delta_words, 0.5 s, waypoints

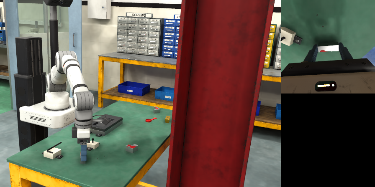R -202 544 1020, 0 100 1, 18 1 -98, 59. Base. Camera 573, 1 27 96, 100 -5 0

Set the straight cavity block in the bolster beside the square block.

R right 1 up 59 away 15 tipnear 5 ccw 7 tipright 2 close 10 B500500500
